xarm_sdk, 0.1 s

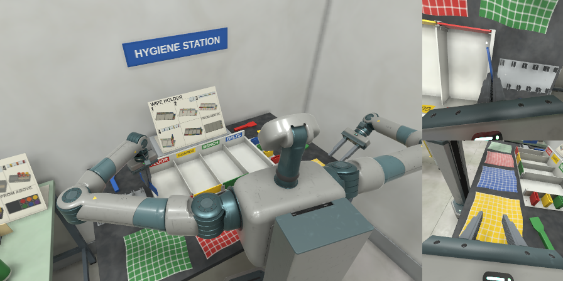R 377 -532 122, -13 76 -64, 99 17 0, 54. L 513 430 113, 1 1 -100, -45 89 0, 3. Base. Camera -376 334 982, 78 -20 -60, -28 -96 -4
right.set_servo_cartesian([377.1, -532.2, 121.8, -179.9, -50.1, 99.7])
right.set_gripper_position(360)
left.set_servo_cartesian([512.7, 430.4, 112.6, 179.8, 0.4, -153.4])
left.set_gripper_position(18)
base.move(0.0, 0.0, 0.0)

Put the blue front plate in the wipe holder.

right.set_servo_cartesian([377.0, -532.4, 121.7, -179.8, -50.2, 99.6])
left.set_servo_cartesian([510.7, 363.8, 111.9, 180.1, 0.0, -144.9])
left.set_gripper_position(0)
base.move(0.1, 0.0, 0.0)
